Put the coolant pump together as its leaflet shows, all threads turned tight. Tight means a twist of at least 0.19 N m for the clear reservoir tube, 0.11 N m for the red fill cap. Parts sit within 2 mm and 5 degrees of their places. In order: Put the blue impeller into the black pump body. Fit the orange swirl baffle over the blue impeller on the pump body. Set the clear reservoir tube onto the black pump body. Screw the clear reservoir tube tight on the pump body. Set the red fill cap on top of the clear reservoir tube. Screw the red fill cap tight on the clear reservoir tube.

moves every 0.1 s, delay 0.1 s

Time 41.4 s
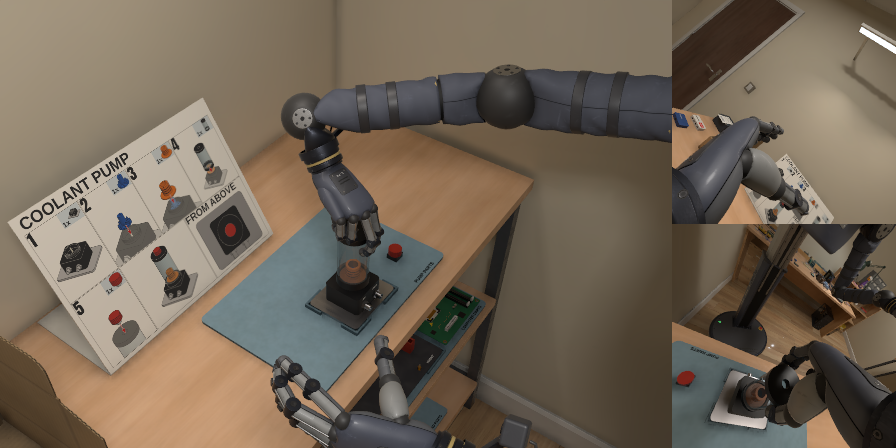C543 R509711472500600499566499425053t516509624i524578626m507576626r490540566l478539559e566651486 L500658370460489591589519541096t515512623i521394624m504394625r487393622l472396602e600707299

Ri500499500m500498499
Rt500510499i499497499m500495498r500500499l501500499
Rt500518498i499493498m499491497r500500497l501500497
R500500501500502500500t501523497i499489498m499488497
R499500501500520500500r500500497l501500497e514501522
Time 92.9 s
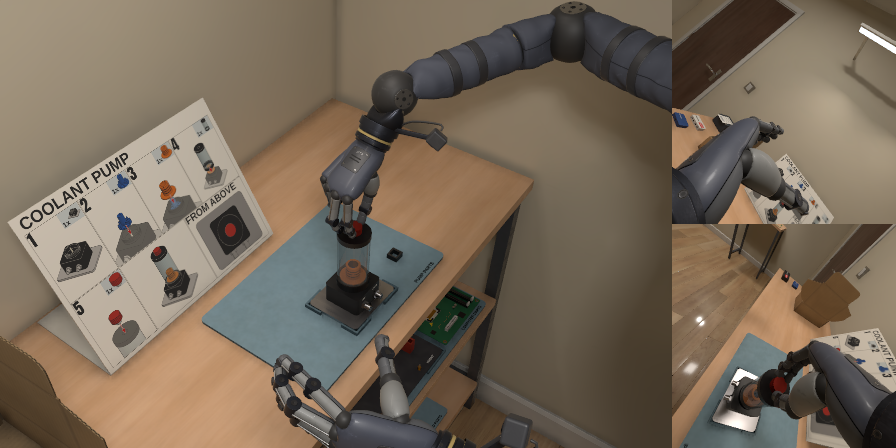C543 R509704473500600500425501433018t514529624i524562626m505561625r490541557l479541552e597642520 L500658370460489591589519541096t515512623i521394624m504394625r487393622l472396602e600707299

R502501500500533500500t504516495r500501499e501488501
R502501499500535500500
R502501499500537500500
R502501499501539500500
R501501499501545500500e480503488
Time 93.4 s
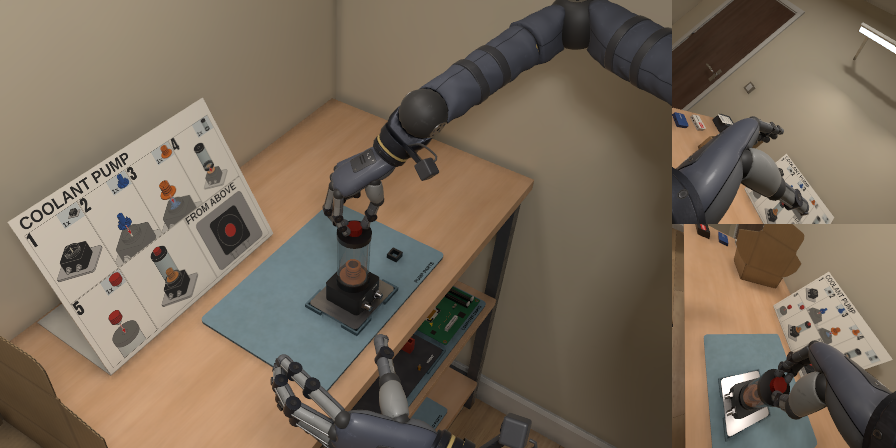C543 R509704473500600500401500484017t515529624i524562626m505561625r490542556l478542551e598638521 L500658371460489591589519541096t515512623i521394624m504394625r487393622l472396602e600706299

R501501498501551500500t503515496i497488496r500501499
R501501498501554500500
R500501498500555500500e462507469
R500501498500555499500
R500500498501555499500e464507463
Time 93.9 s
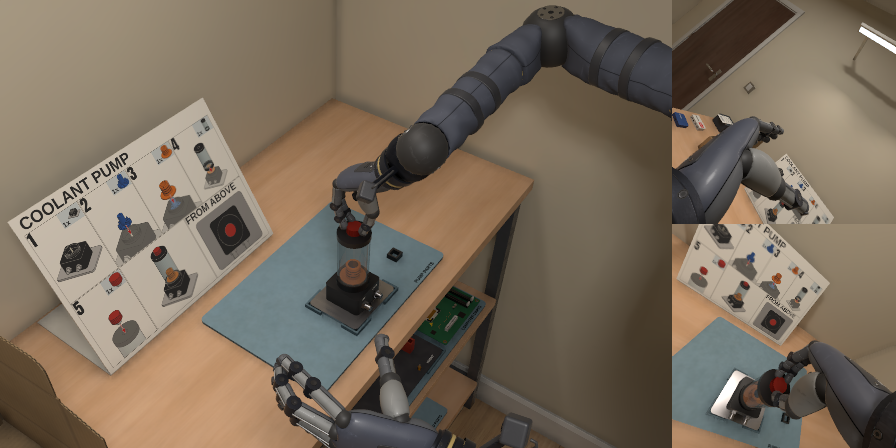C543 R509704473499600499431500573018t515529624i524562626m505561625r490543556l478542551e584641511 L500658371460489591589519541096t515512623i521394624m504394625r487393622l472396602e600707299

R500501498501555499500
R500501498501552499500t502512497i499491498m500495498e471498463
R500501498500536499500t501504499i500497499m500498499e481490474
R500500498501518500500t500499500i500501500m500501500
R500499498500506500500t501498500i499502500m500502500e494493493
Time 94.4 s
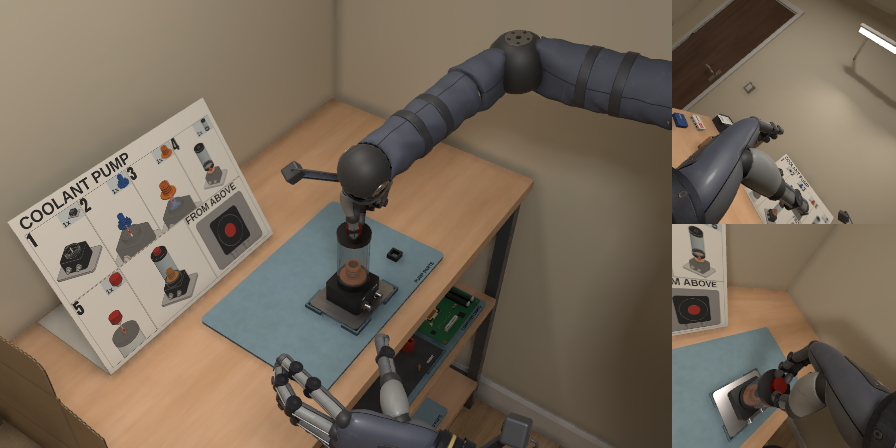C543 R509704473500600500513500599018t514529624i524562626m505562625r490543556l478542551e569641494 L500658370460489591589519541096t515512623i521394624m504394625r487393622l472396602e600706299

R500499499500498499500t501497500i499503500m500503500
R500499500500478499500t500495500i499503500m500503500e507488512
R500499500500458500500t500497500i500506499m500506499r500498504l500499503 Le502496500
R501499500500449500500t500499500i500504499m501505499r500499503
R502499501500447500500m501503499r500498507l501498506e530497536
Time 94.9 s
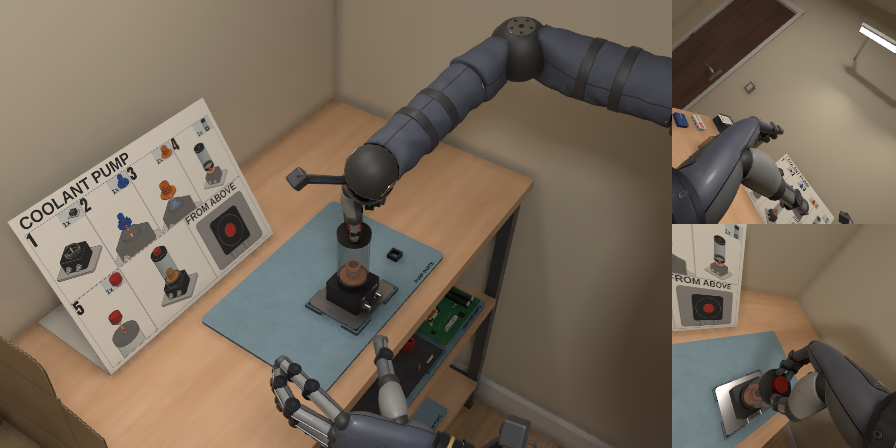C543 R509704472500600500488500599029t515524624i523568626m505567625r490542556l478541551e572636498 L500658370460489591589519541096t515512623i521394624m504394625r487393622l472396602e599707299

R502501501500446500500i501500500m501500500r500499504l500499503
R500500501499446500500i500499500e536497533
R500500500499446500500r500500502l500500502
R501499500499448501500e533495524 Le499500500
R501499501500453501500r500500502
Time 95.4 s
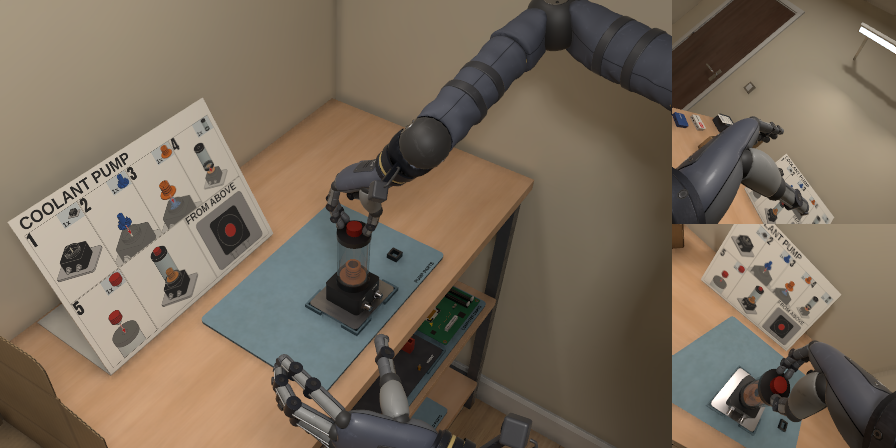C543 R509704472501600500411501545030t515524624i524569625m506570625r490540563l478539556e589634515 L500658370460489591589519541096t515512623i521394624m504394625r487393622l472396602e600707299

R500499501500458500500r500500502l501500502
R499500501499462500500
R498500501499465500500
R499500502500468500500r500500501
R499500501500468500500
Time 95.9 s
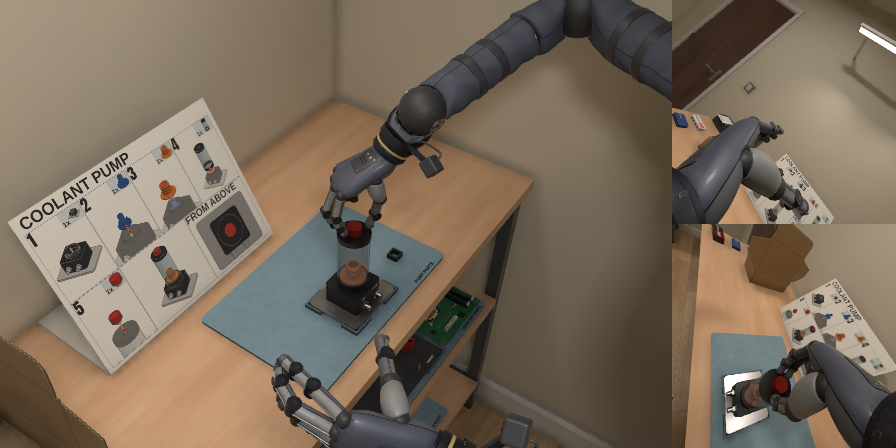C543 R510704473501600500405501470030t515524624i523569625m506570625r490540566l479539559e598632520 L500658370460489591589519541096t515512623i521394624m504394625r487393622l472396602e600707299

R499500501500466500500e497520498
R500501500499464501500e494530496
R500501499499462501500e489537491
R500501500500456500500
R500501500500450500500t500503500i500497500m500497500
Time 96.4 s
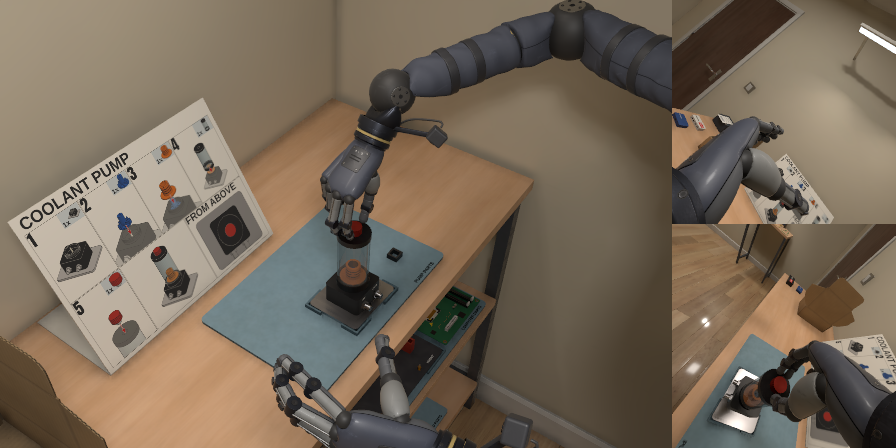C543 R509704473500600500440500420030t515524624i523569625m506570625r490540566l479539559e595644518 L500658371460489591589519541096t515512623i521394624m504394625r487393622l472396602e600707298

R499500499500447500500t500504500i500495500m500496500
R499501499500448500500t500504500m500496500
R500499499500465500500t500504500i500495500m500496500
R500499500501486500500t500499500i500495500m500496500
Ri500495500m500496500
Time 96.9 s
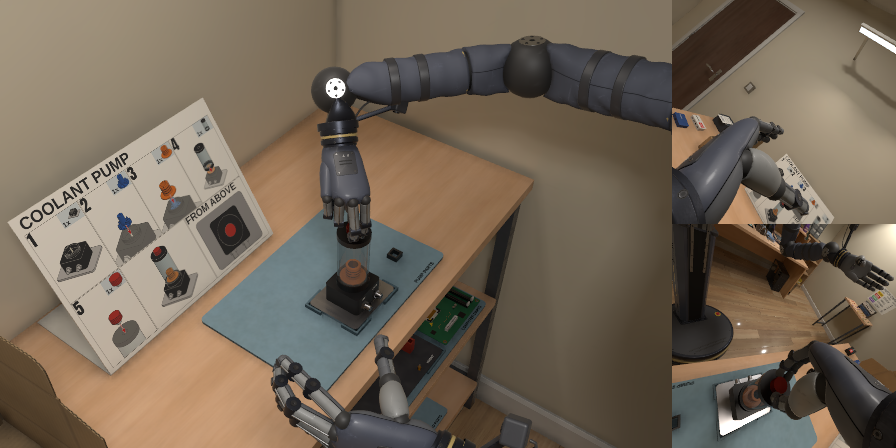C543 R509704473500600499520499402023t515527624i523564625m506565625r490540566l479539559e578649503 L500658370460489591589519541096t515512623i521394624m504394625r487393622l472396602e600707299

Ri500500499m500496501
Rt500507499i500497499m500499499r500500499
Rt501513497i499494498m500496497r500500497l500500498
Rt501516496i499491498m499494497
Rt501511497i499493498m499494498r500500497l501500497
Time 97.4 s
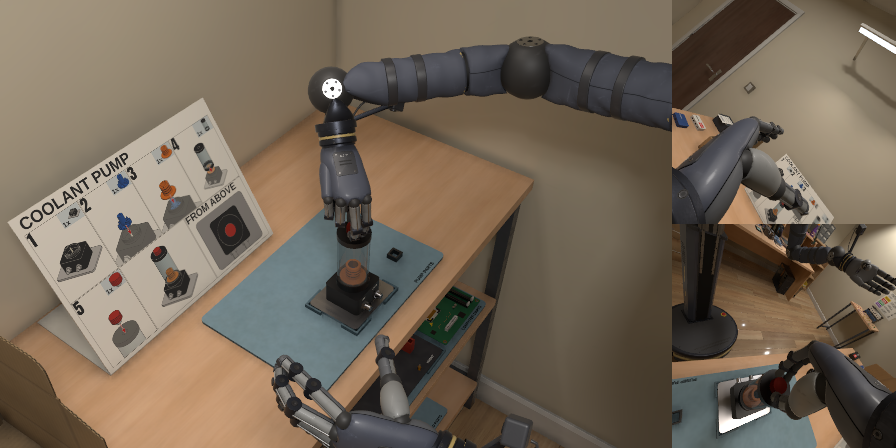C543 R509704473500600500522500402020t515528624i524562625m507563625r490540565l479539559e577649502 L500658370460489591589519541096t515512623i521394624m504394625r487393622l472396602e600707299

Rr500500497
Ri498493498m500495498l501500498
R500500501500509500500t502515496i498490497m500493497r500500497l500500498
R500500501500528500500t502518494i498489496m500492496l500500498
R501500501500544501500t502519494i498488496m500491496r500500497l500500498e536500535
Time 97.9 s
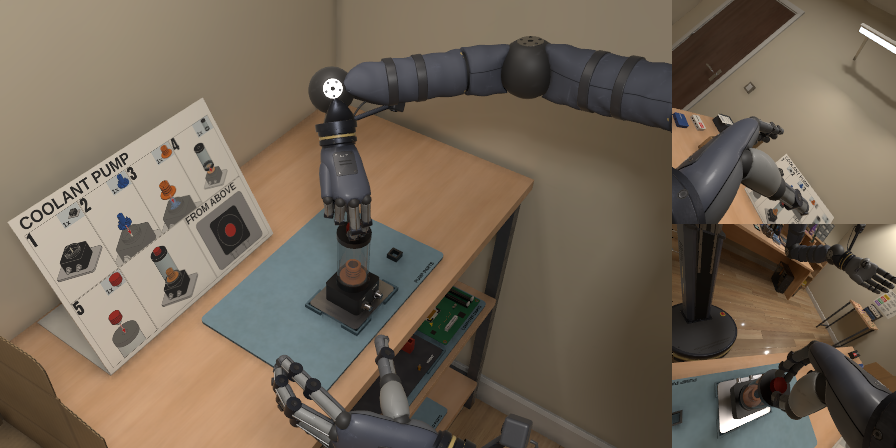C543 R509704473500600500517500402018t515529624i524562626m506562625r491540561l479539555e578649503 L500658370460489591589519541096t515512623i521394624m504394625r487393622l472396602e600707299

R501500501500550501500t502522493i498487495m500490496l500501498
R501500501500549500500t503524492i497485495m500489496r499501498l500501498
R501500501500546500500t504527490i497484494m500487495e528487521
R501500500500542501500r500501499l500501499
R501500500500539501500r500501499l500501499
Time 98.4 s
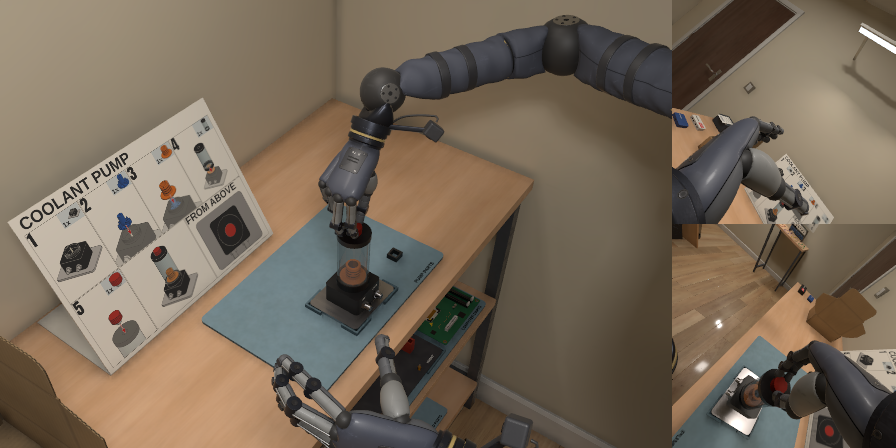C543 R509704473501600501439501421017t514530624i524562625m507562625r490541557l479540552e595646518 L500658370460489591589519541096t515512623i521394624m504394625r487393622l472396602e600707298

R501500500499537500500
R501500500500537500500
R501500499500538500500t505526490r500501499
R501500499500539500500
R501500499500542500500
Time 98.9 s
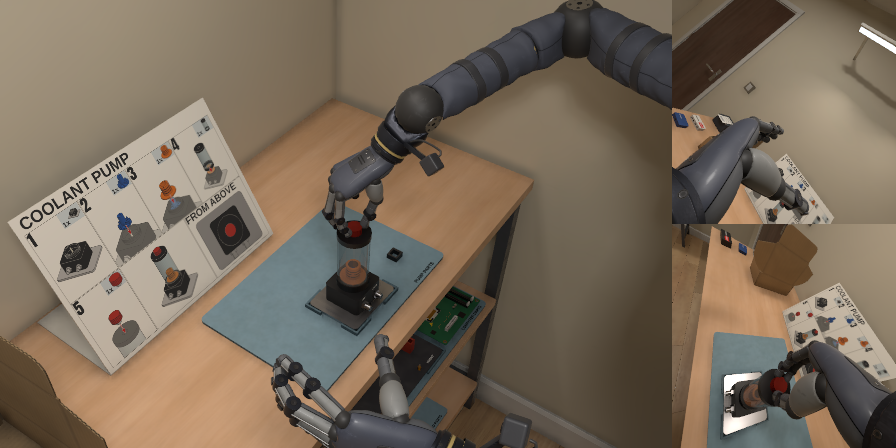C543 R509704473500600500402500478017t514530624i525561625m507563625r490542556l478541551e600642521 L500658370460489591589519541096t515512623i521394624m504394625r487393622l472396602e600707299

R501500499501546500500
R501500499501550499500
R500500499501551499500t506526490r499501500
R500500499501551500500
R500500498501551500500e465507468
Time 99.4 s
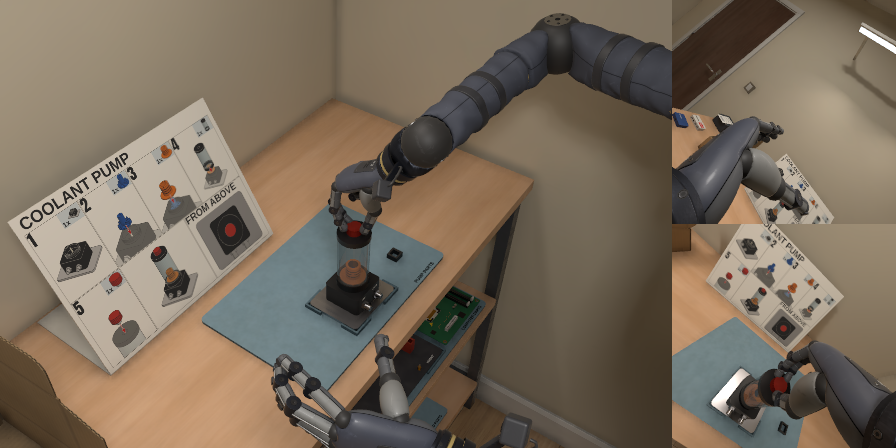C543 R509704473500600499419500558017t514530624i525561625m507562625r490543556l478541551e589646514 L500658371460489591589519541096t515512623i521394624m504394625r487393622l472396602e600707299

R500500498500548500500
R500500498500541499500
R500500499500532499500e481504477
R501500499501522499500e486495484
R501500499501513499500t510526490m498486494
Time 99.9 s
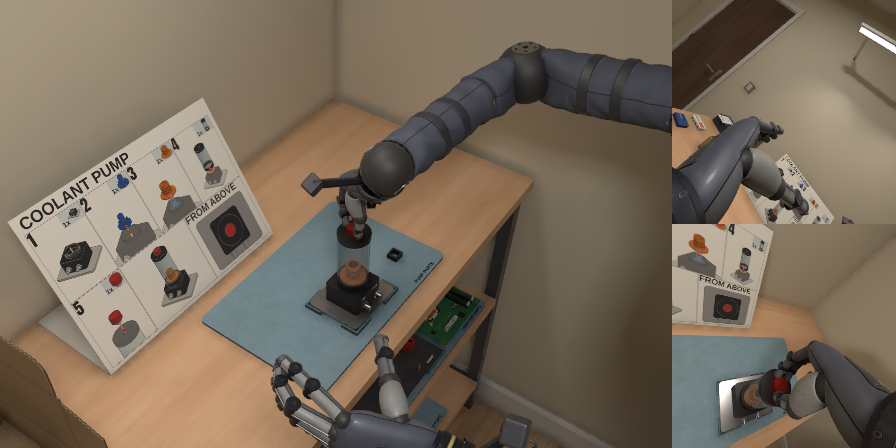C543 R509704473500600499483500599017t512530624i525561625m507563625r489543556l478541551e575650500 L500658370460489591589519541096t515512623i521394624m504394625r487393622l472396602e600707299

R501500499500506499500
hold
R502500499500501500500t512526490i496485494
hold
hold
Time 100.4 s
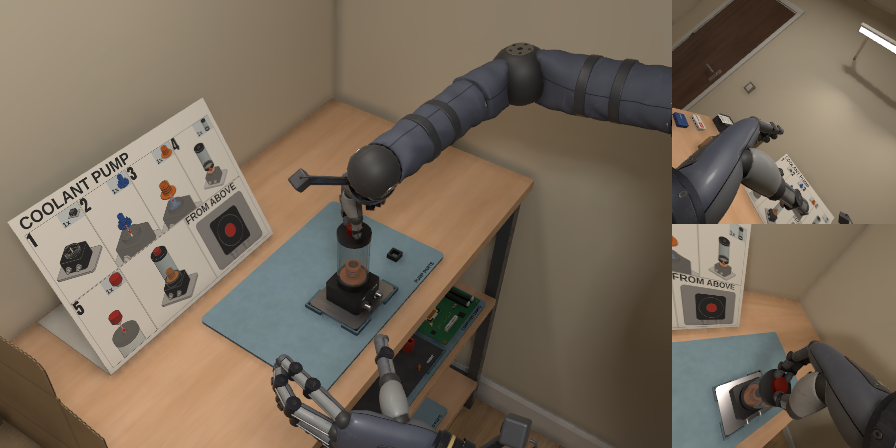C543 R509705473500600500494500600017t512530624i525561625m506563625r489543556l478541551e573649497 L500658371460489591589519541096t515512623i521394624m504394625r487393622l472396602e600707299

R501500499500510500500e494491494
R501500499500518500500e490486489
R501500499500514499500
hold
Rt512527490i496484494
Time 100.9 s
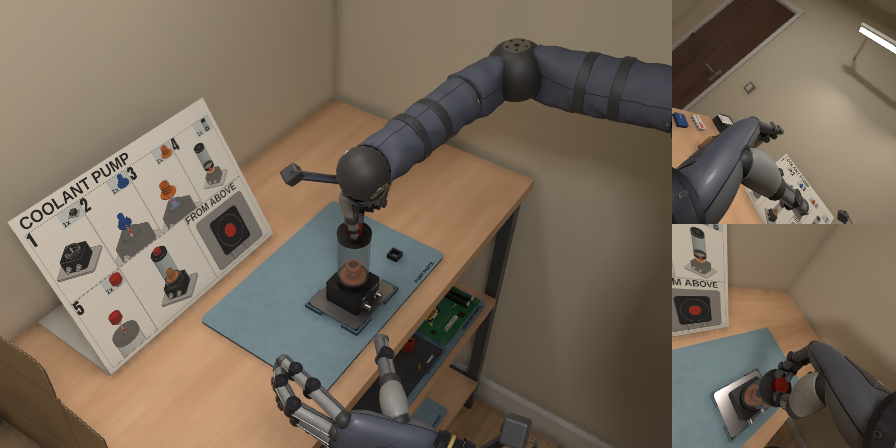C543 R509705473500600501511499599017t512530624i524560625m506563625r489543556l478541551e570645494 L500658370460489591589519541096t515512623i521394624m504394625r487393622l472396602e600707299

hold
hold
Rt513527490
R502500499500500500500t511521493i498488495m500489495
R502499499500494500500t504507499i499496499m500496499e502492504
R502499499500489500500t500499500i500501500m500501500e503484507
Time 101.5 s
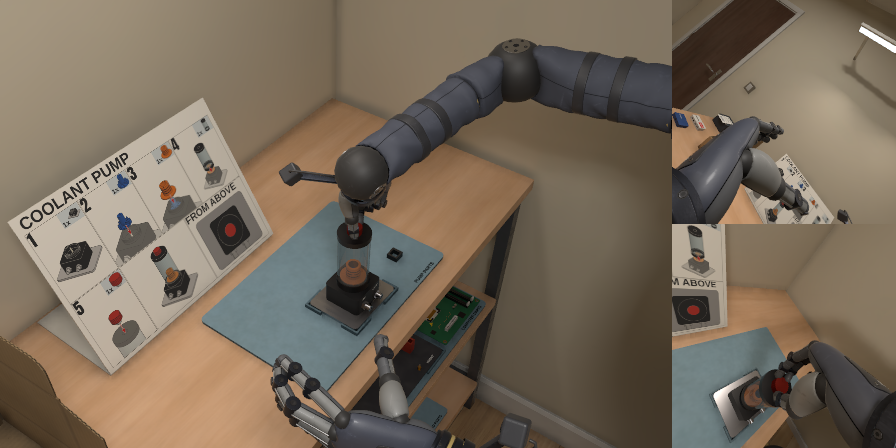C543 R509704473500600501510500600017t512530624i524561625m506564625r489543556l478541551e570645494 L500658371460489591589519541096t515512623i521394624m504394625r487393622l472396602e600707299

R502499499500491500500t499498500i499502500m500502500
Rt499497500i499503500m500503500
Rt499496500i500503500m500504500
R500499500t501496500i500504500m500504500r500499502l500499501
R500491500t502490500i500513499m500511500r500498504l500499503
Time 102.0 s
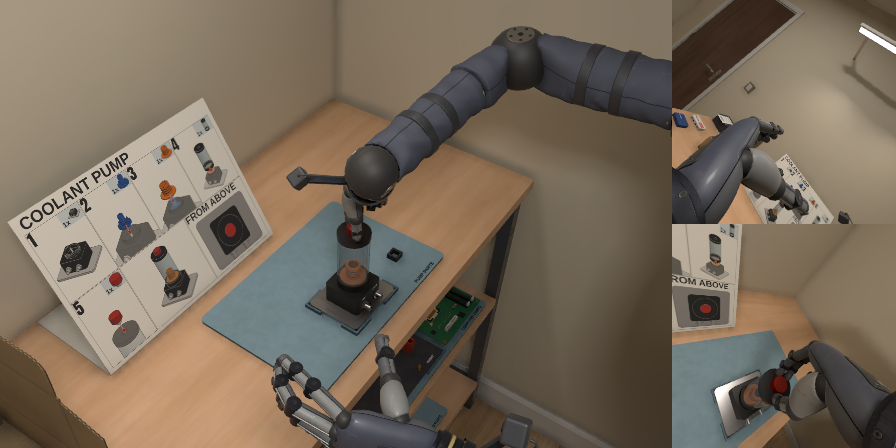C543 R509704472500600500500500600027t512525624i524566626m506568626r490543556l478541551e571641496 L500658370460489591589519541096t515512623i521394624m504394625r487393622l472396602e599707298

R501482500500499500500t502483500i500519499m500518499r500498507l501497504e501486502
R504476501500495500500t502482500i500519499m500518499l501499505e504475507 Le504496501
R507474503500490500500i500512500e509476512
R510476504500486500500r500500502l500500503e514482517
R511478504499484500500r500500502e516485518
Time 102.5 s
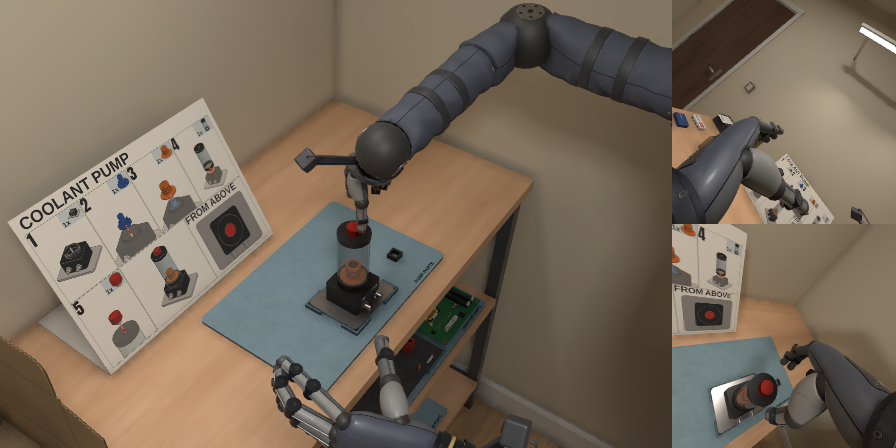C543 R511694473500600501490499599068t515505624i524589625m506589625r490541563l479539557e573633499 L500658370460489591589519541096t515512623i521394624m504394625r487393622l472396602e600706299

R511481504500484499500l500500502
R512482505500484499500r500500502
R513482504500484500500l501500501
R514482504500484500500
R514482505500486500500
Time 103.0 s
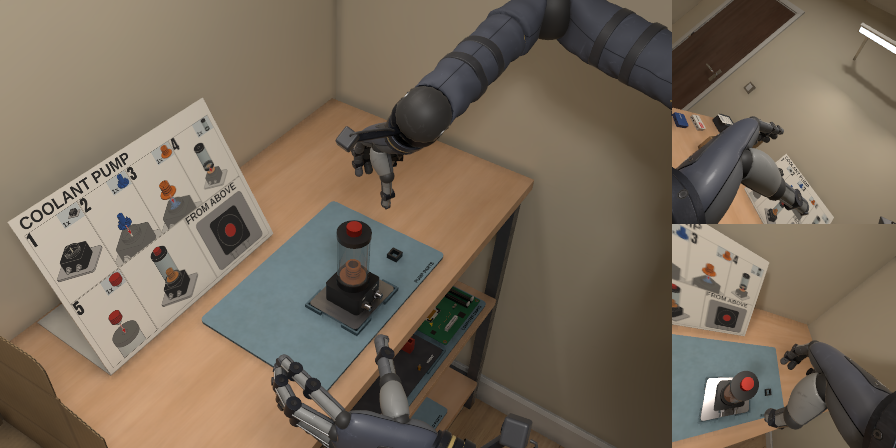C543 R518684475500600500461500592070t515504624i524590625m506589625r490541566l479539560e582626509 L500658370460489591589519541096t515512623i521394624m504394625r487393622l472396602e600707299

R514482506500488500500
R511486504500492500500
R507492503499496500500
R503496501
hold
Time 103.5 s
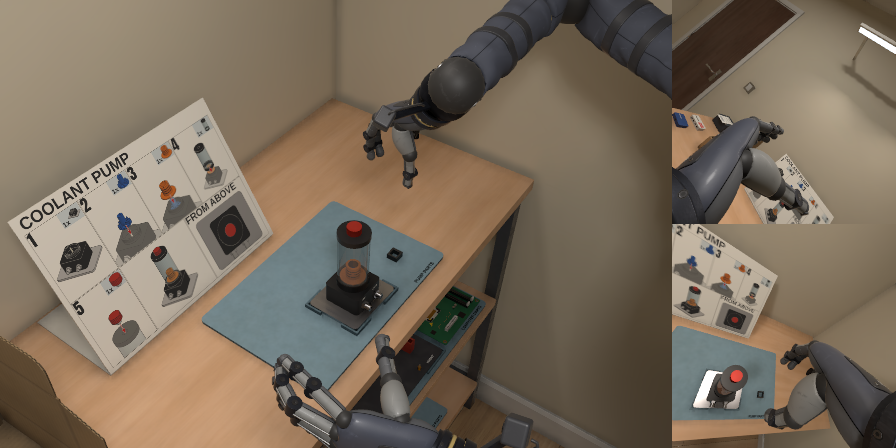C543 R523677478500600500447500585070t515504624i524590625m506589625r490541566l479539560e591623515 L500658370460489591589519541096t515512623i521394624m504394625r487393622l472396602e600707299

hold
hold
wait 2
R501501500
hold
hold
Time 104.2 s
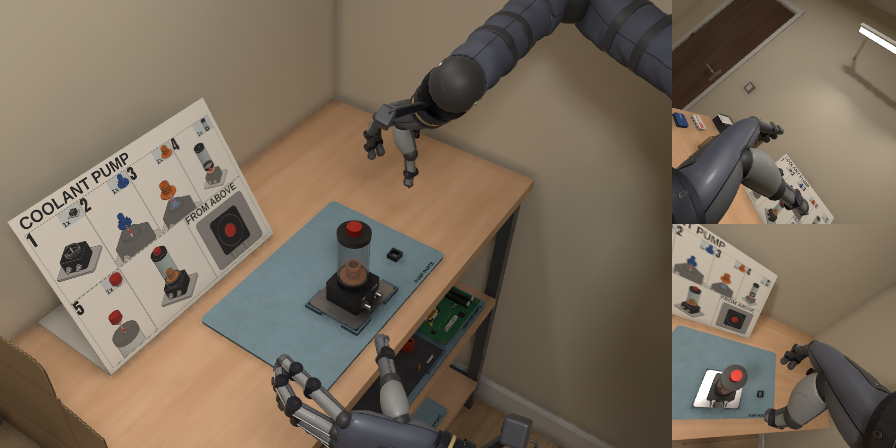C543 R523677477500600500447500585070t515504624i524590625m506589625r490541566l479539560e592623516 L500658370460489591589519541096t515512623i521394624m504394625r487393622l472396602e600707299

hold
hold
hold
hold
hold
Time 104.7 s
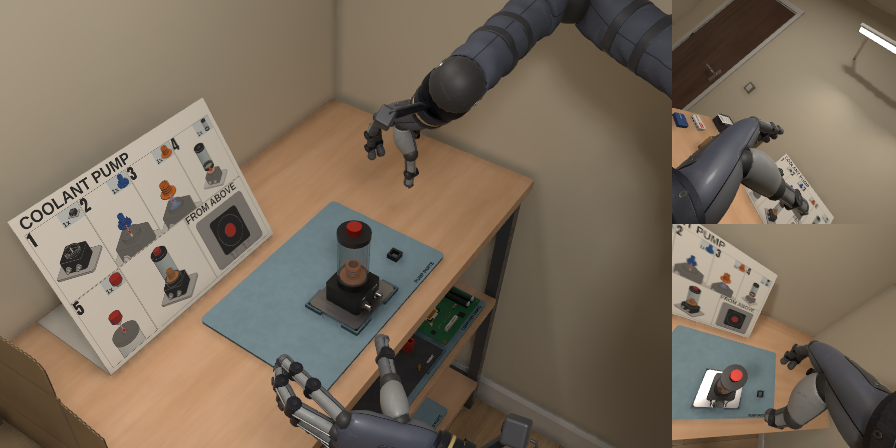C543 R523677477500600500447500585070t515504624i524590625m506589625r490541566l479539560e592623516 L500658370460489591589519541096t515512623i521394624m504394625r487393622l472396602e600707299

hold
R500500500
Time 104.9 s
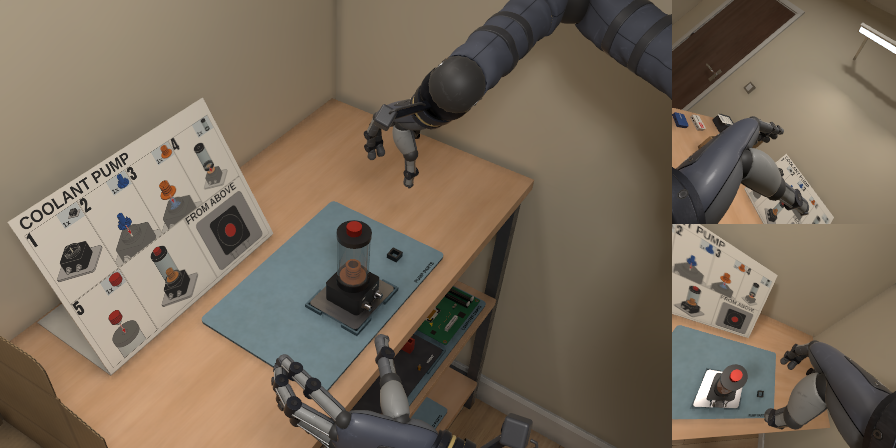C543 R523677477500600500447500585070t515504624i524590625m506589625r490541566l479539560e592623516 L500658370460489591589519541096t515512623i521394624m504394625r487393622l472396602e600707299

done
